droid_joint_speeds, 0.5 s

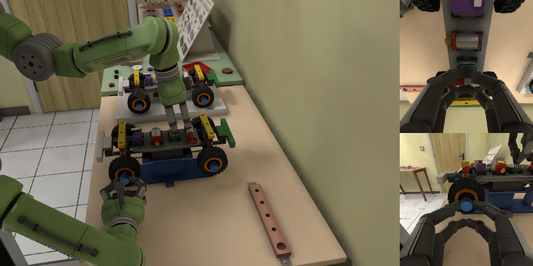R joints 19 -22 46 37 113 -125 10, 348 -47 75, 0 98 -22, 100 0 0, 16, tips 19 -15 146, 18 16 146, -18 5 142, -18 -6 142. L joints -19 -13 57 65 39 -124 -30, 506 71 165, 17 1 -98, 1 100 1, 0, tips 18 3 145, 18 -6 145, -18 -5 145, -18 4 146. Torso joints 820. Base. Camera 431 -670 670, 14 80 -58, 99 -17 0

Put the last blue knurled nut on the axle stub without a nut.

[-0.06, 0.11, -0.04, -0.10, 0.02, -0.06, 0.05, 0.99, 0.000, -0.004, 0.003, -0.002, 0.005, 0.004, 0.000, 0.005, 0.004, 0.000, -0.005, 0.005, 0.00, 0.00, 0.00, 0.00, 0.00, 0.00, 0.00, 1.00, 0.000, 0.000, 0.000, 0.000, 0.000, 0.000, 0.000, 0.000, 0.000, 0.000, 0.000, 0.000, 0.000, 0.000, 0.000, 0.000]
